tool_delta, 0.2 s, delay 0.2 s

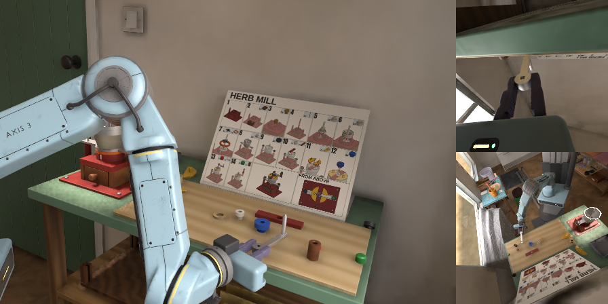R 76 385 627, 69 0 72, -72 3 69, 23. Base. Camera 429, 2 30 95, 100 -7 0

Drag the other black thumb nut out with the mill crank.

R437499497504504461477 B500500500
